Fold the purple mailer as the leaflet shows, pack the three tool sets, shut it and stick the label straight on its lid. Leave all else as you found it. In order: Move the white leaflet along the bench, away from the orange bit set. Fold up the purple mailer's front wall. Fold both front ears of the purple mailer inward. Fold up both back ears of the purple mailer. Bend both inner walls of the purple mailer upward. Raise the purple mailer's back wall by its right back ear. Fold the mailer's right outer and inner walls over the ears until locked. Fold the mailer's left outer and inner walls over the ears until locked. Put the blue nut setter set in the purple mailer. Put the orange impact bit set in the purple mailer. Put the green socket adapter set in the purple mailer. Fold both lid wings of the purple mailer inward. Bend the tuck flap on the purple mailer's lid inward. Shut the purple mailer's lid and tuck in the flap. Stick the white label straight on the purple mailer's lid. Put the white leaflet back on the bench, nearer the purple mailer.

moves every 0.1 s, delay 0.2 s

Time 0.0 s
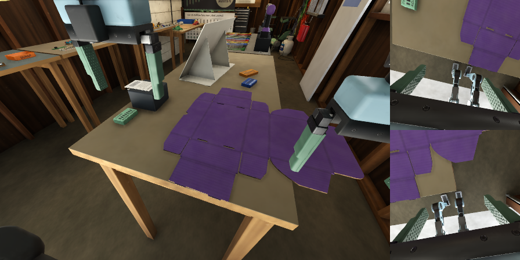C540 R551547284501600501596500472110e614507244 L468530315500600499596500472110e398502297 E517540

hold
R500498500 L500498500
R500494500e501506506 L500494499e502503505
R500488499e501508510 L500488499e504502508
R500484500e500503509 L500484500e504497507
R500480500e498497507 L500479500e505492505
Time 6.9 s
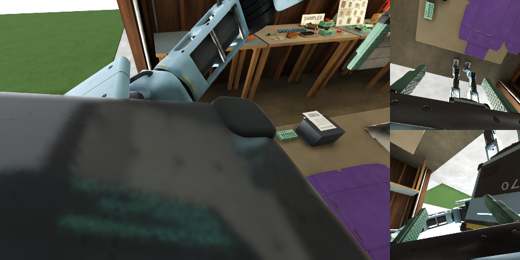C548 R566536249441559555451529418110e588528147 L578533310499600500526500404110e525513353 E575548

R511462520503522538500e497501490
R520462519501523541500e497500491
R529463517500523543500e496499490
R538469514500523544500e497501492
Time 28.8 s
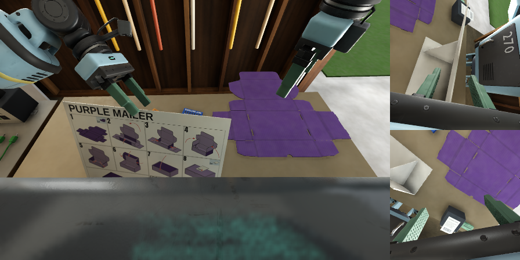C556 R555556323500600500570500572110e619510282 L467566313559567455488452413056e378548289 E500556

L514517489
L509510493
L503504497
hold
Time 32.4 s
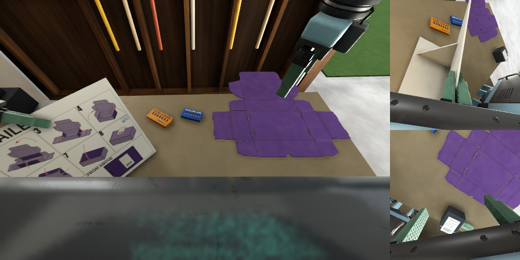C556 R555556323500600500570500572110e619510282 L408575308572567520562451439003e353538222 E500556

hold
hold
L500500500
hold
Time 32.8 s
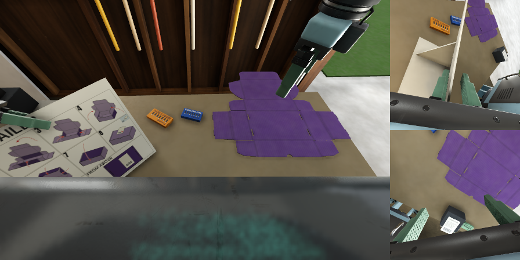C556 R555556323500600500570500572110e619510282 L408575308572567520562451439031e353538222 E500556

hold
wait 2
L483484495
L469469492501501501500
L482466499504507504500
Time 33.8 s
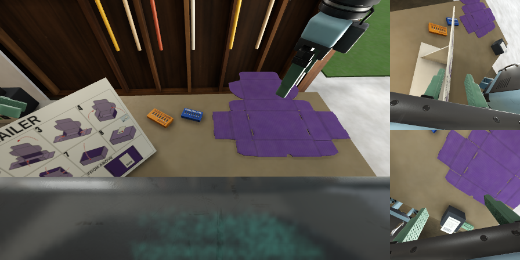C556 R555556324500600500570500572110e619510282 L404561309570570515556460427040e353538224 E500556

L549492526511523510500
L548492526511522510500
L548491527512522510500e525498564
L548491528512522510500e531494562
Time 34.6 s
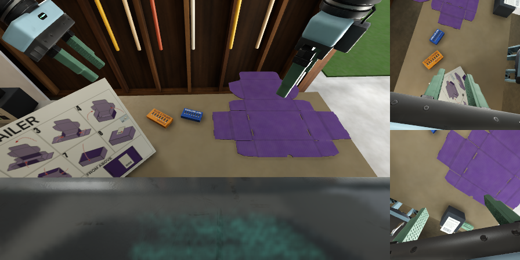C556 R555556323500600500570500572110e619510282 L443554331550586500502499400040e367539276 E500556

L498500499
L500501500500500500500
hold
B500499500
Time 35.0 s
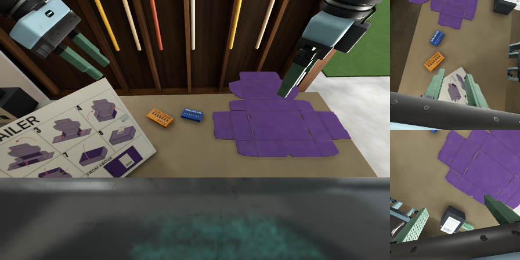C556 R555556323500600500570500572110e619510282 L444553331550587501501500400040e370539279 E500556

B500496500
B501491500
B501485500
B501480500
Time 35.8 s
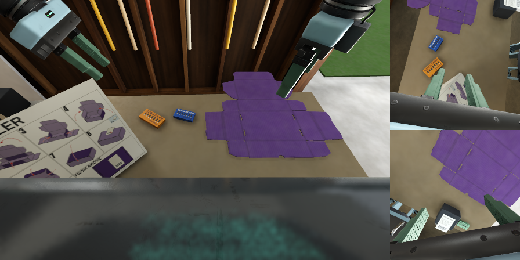C556 R555556323500600500570500572110e619510282 L444554331550587501501500400040e369539279 E500556

B502464500
B502464500
B502463500
B502463500
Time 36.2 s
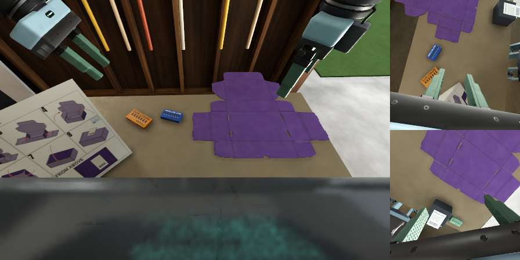C556 R555556323500600500570500572110e617510282 L444554331550587501501500400040e367539279 E500556

B502463500
B501465500
B501467500
B501470500
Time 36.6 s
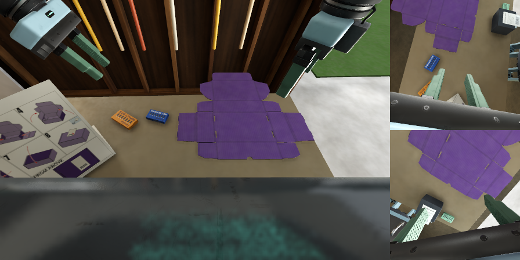C556 R555556323500600500570500572110e619510282 L444554331550587501501500400040e370539279 E500556

B502473500
B501477500
B501482500
B501487500
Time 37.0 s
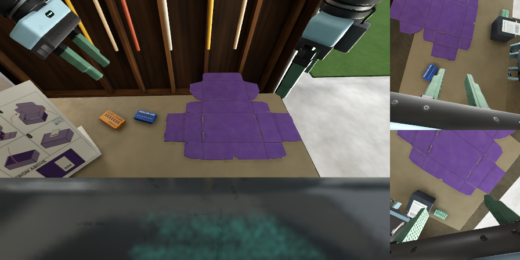C556 R555556323500600500570500572110e617510282 L444554331550587501501500400040e368539279 E500556

B501491500
L498500500
hold
B500499500
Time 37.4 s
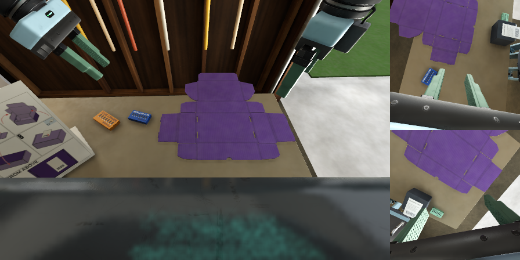C556 R555556323500600500570500572110e619510282 L444554331550587501501500400040e369539279 E500556

B500498500
B500497500
B500496500
B500494500
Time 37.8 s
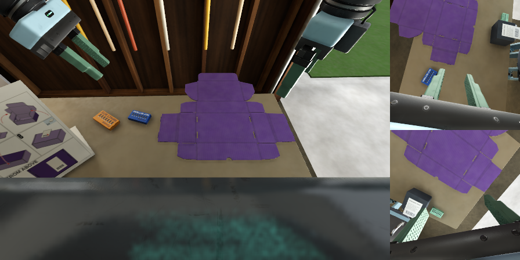C556 R555556323500600500570500572110e619510282 L444554331550587501501500400040e370539279 E500556

B500494500
B500493500
B500493500
B501492500
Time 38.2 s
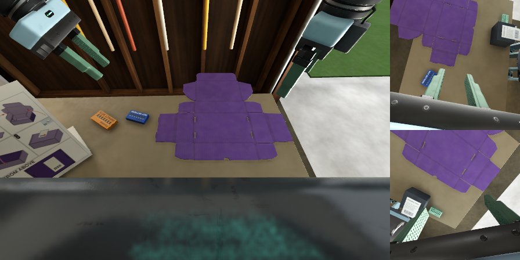C556 R555556323500600500570500572110e618510282 L444554331550587501501500400040e369539279 E500556

B501491500
B501491500
B500490500
B500490500
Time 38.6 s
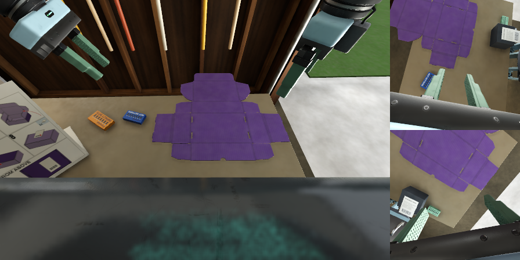C556 R555556323500600500570500572110e618510282 L444554331550587501501500400040e369539279 E500556

B500490500
B501490500
B501489500
B501489500
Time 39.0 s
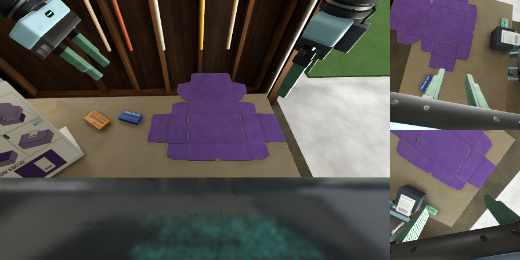C556 R555556323500600500570500572110e618510282 L444554331550587501501500400040e369539279 E500556

B500489500
B500489500
B500489500
B501490500
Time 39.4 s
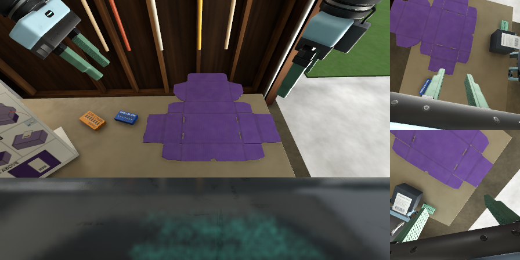C556 R555556323500600500570500572110e618510282 L444554331550587501501500400040e369539279 E500556

B501490500
B501490500
B500491500
B500492500
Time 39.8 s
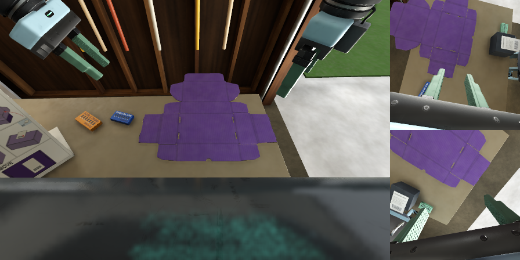C556 R555556323500600500570500572110e618510282 L444554331550587501501500400040e369539279 E500556

B500492500
B500492500
B501493500
B501494500
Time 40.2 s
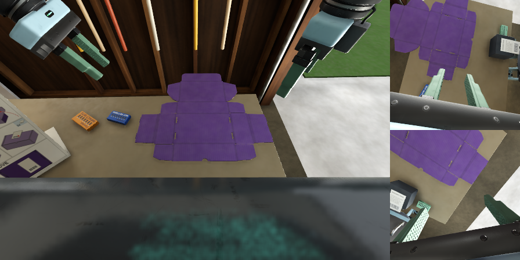C556 R555556323500600500570500572110e618510282 L444554331550587501501500400040e369539279 E500556

B500495500
B500496500
hold
B500498500
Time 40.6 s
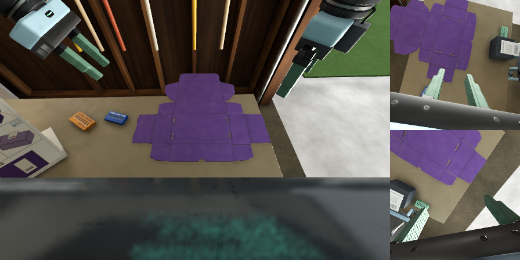C556 R555556323500600500570500572110e619510282 L444554331550587501501500400040e369539279 E500556

hold
hold
hold
hold
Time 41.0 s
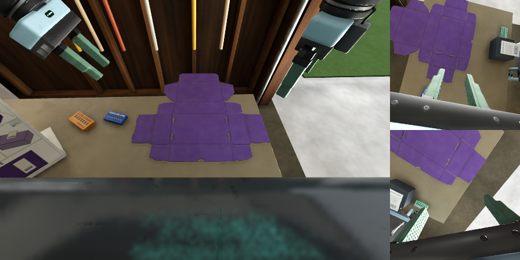C556 R555556323500600500570500572110e619510282 L444554331550587501501500400040e369539279 E500556

hold
hold
hold
hold
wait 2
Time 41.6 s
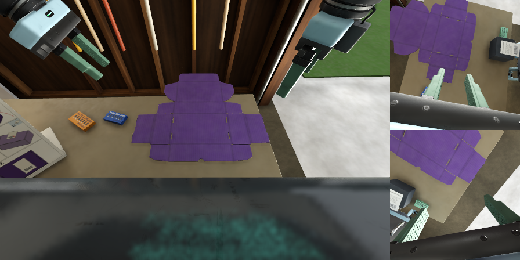C556 R555556323500600500570500572110e619510282 L444554331550587501501500400040e369539279 E500556

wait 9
R478498496501491500500 L520498511500500502540
R457498493502483499500 L539497523500500503540
R453511493502481499500 L548502528500500504540
R460527494502483499500e475499520 L545509527500500504540
R467538495501486500500 L542520524501500504533
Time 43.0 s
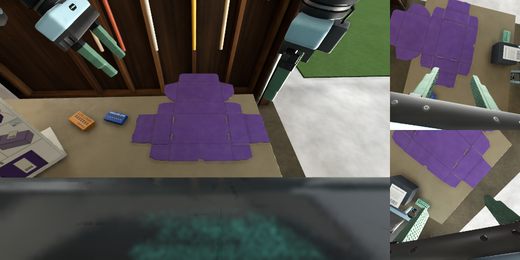C556 R546555322501600502560498580110e613508286 L452553336548588501501500400063e376537287 E500556

R474544496501489500500 L537531520501500504500
R479550497501491500500 L531543518500500503500e524513517
R481549498502491500500e485519517 L526546516500500502500e520515513
R482550497501491499500e483520517 L523548514501500502500
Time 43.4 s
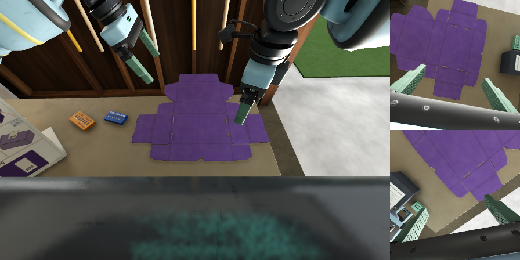C556 R530573319502600504540496592110e604511296 L471564348542591500501500400110e392538300 E500556

R482548497501491500500e481521516 L521547512501500502500
R482550497501492500500e481524516 L521550512500500503500
R483551498501492500500e480526515 L521551512500500503500
R483549499502492500500e478526514 L521548513501500502500
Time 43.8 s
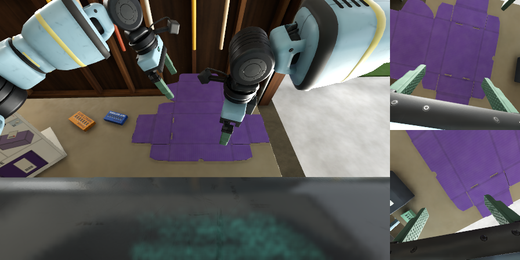C556 R522594318502600505527495596110e596520303 L481584353539592500501500400110e400545304 E500556

R483547498501492500500e479526512 L521549513501500502500
R489530497501495500500 L521550513501500502500
R496509500501498500500 L520544512501500502500
L513528506500500502500
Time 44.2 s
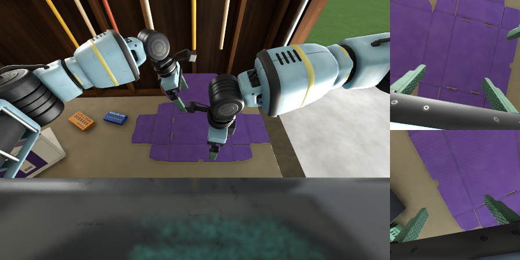C556 R516612316501600506517494598110e587531308 L489603358536593500501499400110e412554307 E500556

L505510502
hold
hold
hold
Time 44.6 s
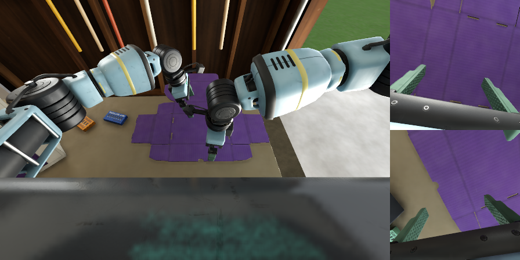C556 R515615317501600507515493599110e585532309 L495615362534594500501500400110e420560309 E500556

hold
R504522498 L502522497
R506542497500499500500 L503542494
R504540498 L502542495
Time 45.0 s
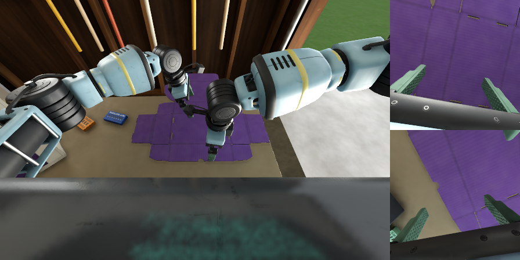C556 R515616317501600507515492599110e586532309 L495616362534594500501500400110e420560309 E500556

R501524500 L501524499
R500517500 L500517500e503505498
R500516499 L500516499
R500510500 L500512499
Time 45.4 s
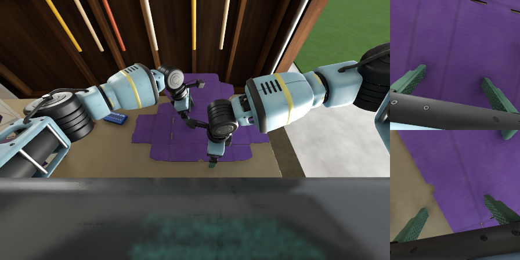C556 R516630316501600507514493599110e585541310 L496631360534594500501500400110e422567307 E500556

hold
hold
R501504502
R501507502
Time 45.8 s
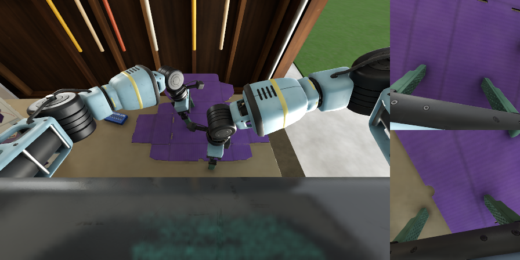C556 R516634316501600506514493599110e584544310 L496632361535594499501499400109e424568307 E500556

hold
hold
hold
R501503505e498497501 L500513500
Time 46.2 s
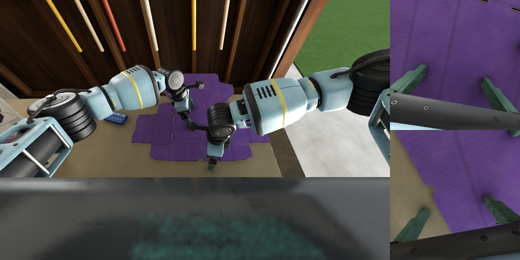C556 R516634316501600505514495599110e585545310 L496632361535594499501498400109e424568307 E500556

R501501509 L500515500
R501500515
R501500521
R500500516
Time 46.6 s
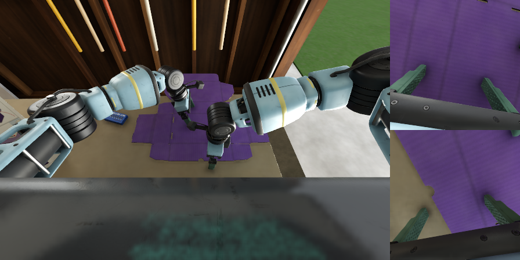C556 R516634317501600504514496599110e584544311 L496631361535594499501498400109e424568308 E500556

hold
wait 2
R500500505
R500499505502501501500
R501498504503501504500
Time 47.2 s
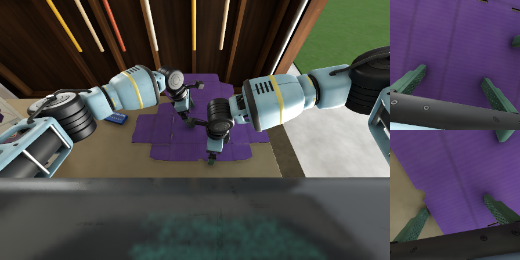C556 R516634320501600505514494599110e584544311 L496631361535594499501498400109e424568308 E500556

R501497503504500507500
R502497503505500511500
R502497503505500515500
R502497502506500516500
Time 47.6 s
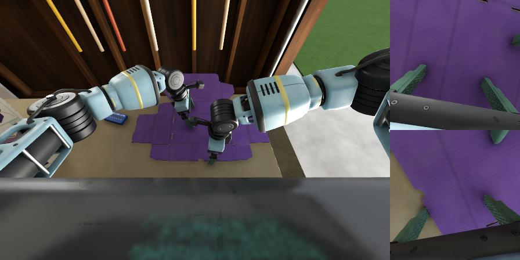C556 R516633321496600509515492599110e587544310 L496631361535594499501498400109e424568307 E500556

R500497502506499515500
R498497502505494509500
R495498503505489503500e503496499
R494497503506487500500e497493502
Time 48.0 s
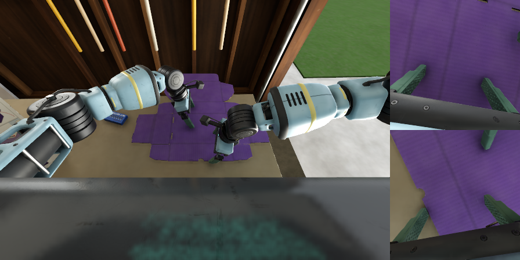C556 R516631321474595517516487598110e600547304 L496631361535594499501498400109e424568307 E500556

R494496503506487500500e498494501
R496496502505492500500
R499496501504497500500
R500495501503499501500
